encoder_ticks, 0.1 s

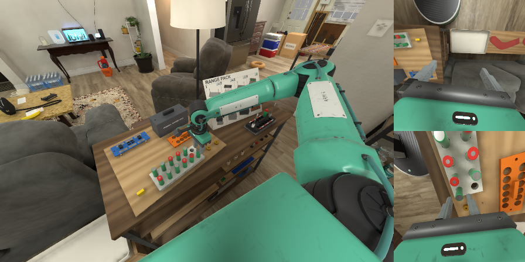R joints 102 52 -115 123 -92 73 -28, 468 -225 93, -1 0 -100, 99 15 -1, 36. L joints 151 69 -123 123 120 -100 50, 405 350 366, 0 0 -100, 0 100 0, 110. Torso joints 625. Base. Head -28 45. Camera 126 -37 598, 63 -33 -71, -46 -89 0
3205,2635,745,3450,1001,2884,1728,36,3765,2833,648,3444,3412,905,2621,110,625,0,0,2048,1735,2560

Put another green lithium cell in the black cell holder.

3186,2632,739,3446,979,2871,1733,36,3765,2833,648,3444,3412,905,2621,110,625,0,0,2048,1736,2560
